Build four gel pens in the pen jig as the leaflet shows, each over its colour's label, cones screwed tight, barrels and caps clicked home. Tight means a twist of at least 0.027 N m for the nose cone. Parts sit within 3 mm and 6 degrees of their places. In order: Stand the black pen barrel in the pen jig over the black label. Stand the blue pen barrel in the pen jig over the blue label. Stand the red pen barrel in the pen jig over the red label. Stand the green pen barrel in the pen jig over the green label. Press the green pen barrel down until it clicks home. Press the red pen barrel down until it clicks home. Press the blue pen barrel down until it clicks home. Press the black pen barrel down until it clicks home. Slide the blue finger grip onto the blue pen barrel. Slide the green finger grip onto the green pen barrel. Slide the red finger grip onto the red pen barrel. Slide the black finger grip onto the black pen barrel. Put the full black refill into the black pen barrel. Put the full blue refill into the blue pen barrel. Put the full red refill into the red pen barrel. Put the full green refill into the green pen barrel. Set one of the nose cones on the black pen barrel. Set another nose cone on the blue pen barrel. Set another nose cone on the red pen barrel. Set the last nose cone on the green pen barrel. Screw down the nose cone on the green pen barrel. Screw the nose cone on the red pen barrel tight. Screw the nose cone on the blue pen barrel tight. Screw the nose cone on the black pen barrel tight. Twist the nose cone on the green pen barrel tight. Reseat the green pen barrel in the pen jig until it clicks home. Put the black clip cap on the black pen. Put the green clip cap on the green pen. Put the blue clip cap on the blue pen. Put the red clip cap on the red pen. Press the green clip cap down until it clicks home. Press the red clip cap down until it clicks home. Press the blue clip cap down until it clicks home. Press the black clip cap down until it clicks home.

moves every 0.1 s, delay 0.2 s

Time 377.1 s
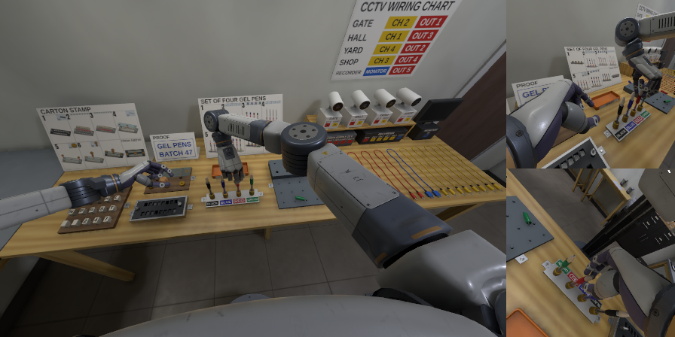C549 R484634351500600500539500408008t515535625i523559625m506558626r490540566l479539559e528570320 L424625342572568511486530406010t515471624i515436625m507456574r490460566l479461560e361558250 E493549

Rt500503499i499499499m500499499
Rt501507497i499498498m500497498r500500499l500500499
Rt501510496i499496498m500495497r500500497l500500497
R500500500500505500500t501507497i499496499m500496498l501500497
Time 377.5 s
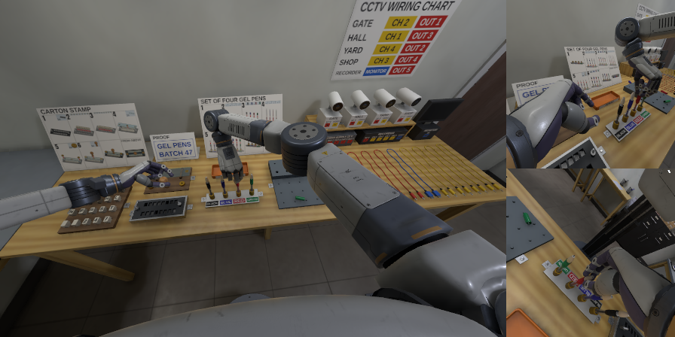C549 R484634351500600500539500408005t515537625i524558625m506557625r490540566l479539559e528570320 L424625342572568511486530406010t515471624i515436625m507456574r490460566l479461560e361558250 E493549

R501500500500524500500r500500497
R501500500500544500500r500500497l501501498
R502500501500555501500l500500498e553507511
R502500500500558501500t501508498i499495499m500496499r500500497l500500498
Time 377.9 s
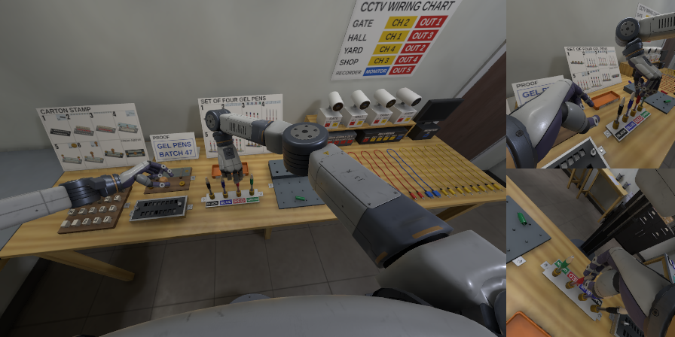C549 R484634351500600501527500404004t515538624i524558625m506556625r490540563l479539556e531570321 L424625342572568511486530406010t515471624i515436625m507456574r490460566l479461560e361558250 E493549

R501499500500558501500t501509497i499495498l500500498e568504504
R501500499500558501500t501510497i499494498m500495498r500501497l500501498
R501500500500558501500l500501498e565499495
R501500500500556502500
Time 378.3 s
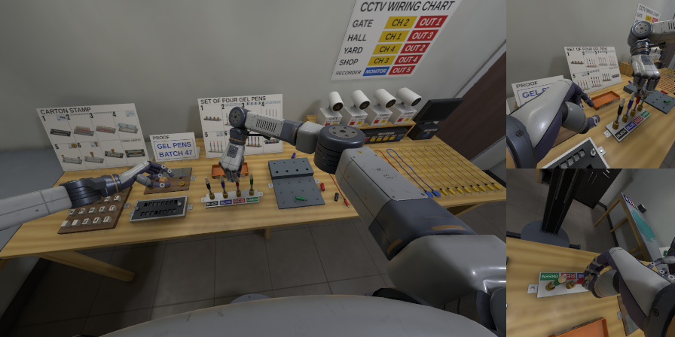C549 R484634351501600501443501418003t515538624i523557625m506556625r490540559l479540553e560573324 L424625342572568511486530406010t515471624i515436625m507456574r490460566l479461560e361558250 E493549

R500499500500552502500r499501499l500501499e545488493
R499499499500548501500e532468496
R499499499501542501500e515452501
R499499499501533501500r500501499l500501499e501447502
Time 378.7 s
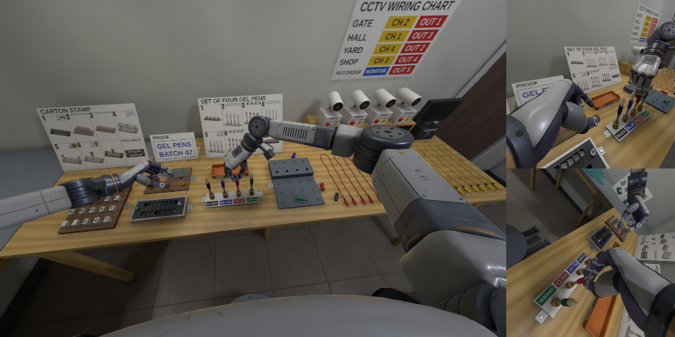C549 R484634351501600500402501480003t515538624i524557625m506555625r490541557l478541552e578567322 L424625342572568511486530406010t515471624i515436625m507456574r490460566l479461560e361558250 E493549

R500499500500528501500
R500499500499526500500e493467500
R500500500499526500500
R500500499500527500500t500507498i499496499m500497499r500501500
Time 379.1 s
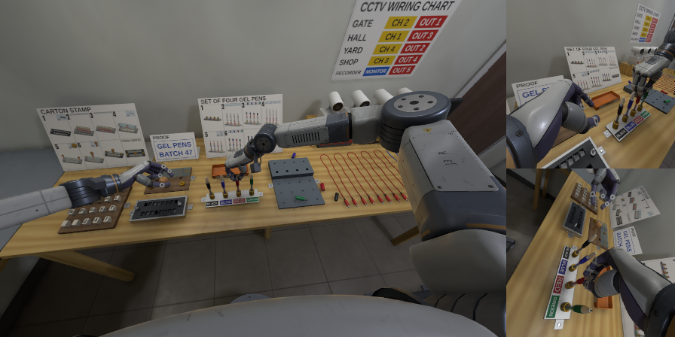C549 R484634351500600501402500522003t515538624i524557625m506555625r490542556l478542551e579552322 L424625342572568511486530406010t515471624i515436625m507456574r490460566l479461560e361558250 E493549

R499500499500528500500
R499500500500529500500
R500500501500531500500t501508497i499496498
R500500500500541500500t502510497
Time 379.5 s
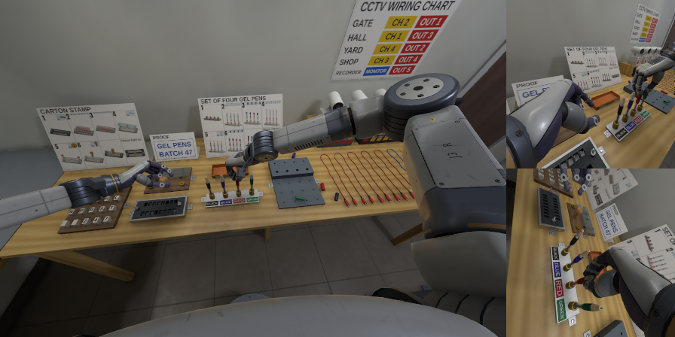C549 R485634350501600500417501556004t515538624i524557626m506556625r490543556l478542551e577547322 L424625342572568511486530406010t515471624i515436625m507456574r490460566l479461560e361558250 E493549

R499500500501552500500t502511497i499495498m499495498e475519507
R498500500501557500500e461515508
R498500501500557500500
R499500501500557500500t502511496e452513504
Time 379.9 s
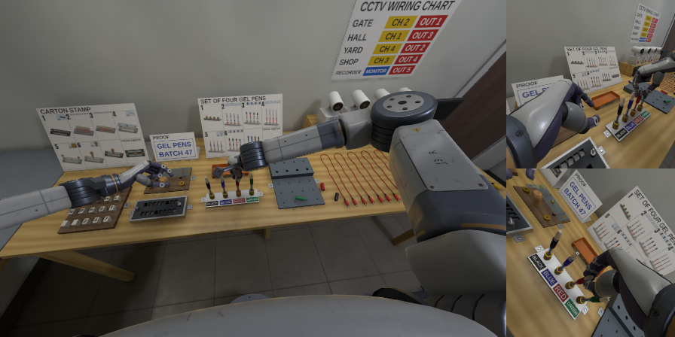C549 R484634350500600500469500595003t515538624i524557625m506555625r490543556l478542551e568557324 L424625342572568511486530406010t515471624i515436625m507456574r490460566l479461560e361558250 E493549

R499500500500558499500
R499499500500558499500
R499499500499553499500e459518496
R500500500499534499500
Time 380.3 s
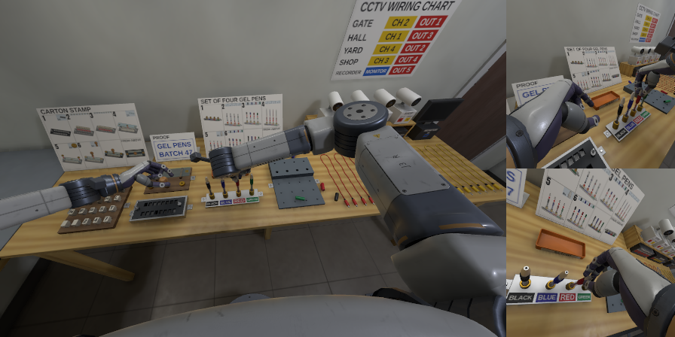C549 R484634350499600501538500592003t515538624i524556625m506555625r490543556l478542551e554561326 L424625342572568511486530406010t515471624i515436625m507456574r490460566l479461560e361558250 E493549

hold
hold
hold
hold
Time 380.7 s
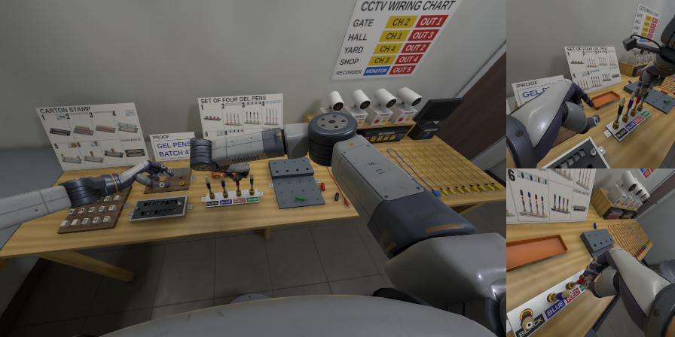C549 R484634350500600500577500563003t515538624i524556625m506555625r490543556l478542551e544566324 L424625342572568511486530406010t515471624i515436625m507456574r490460566l479461560e361558249 E493549

Rt501505498i500498499m500498499
Rt500499500i500501500m500501500
Rt500498500i500502500m500503500
Rt500496500i500504500m500505500
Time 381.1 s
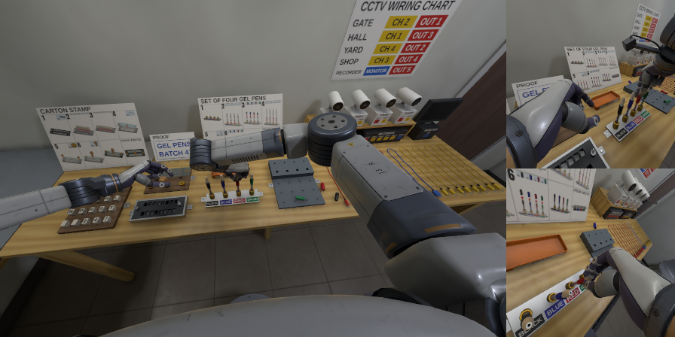C549 R484634350500600500577500563003t515538624i524556625m506555625r490543556l478542551e544566324 L424624342572568511486530406010t515471624i515436625m507456574r490460566l479461560e361558249 E493549

Rt500495500i500506500m500507500r500499502l500499502
Ri500504500r500497504l500499503
Rr500497505l500499503
Rm501501500r500499506l501498505
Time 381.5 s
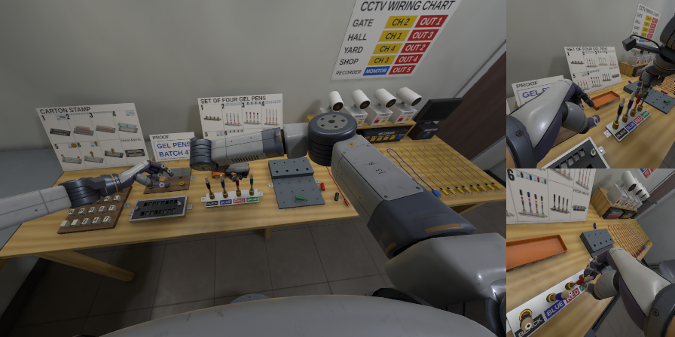C549 R484634350500600500577500563012t515533624i524561625m506560625r490543557l478542551e544566324 L424624342572568511486530406010t515471624i515436625m507456574r490460566l479461560e361558249 E493549

R500500500500486500500r500500504l501499503
R500500500500465500500r500501503l500500503
R501500500500449500500r500500502l500500502e539480504
R502499500500443501500r500500502
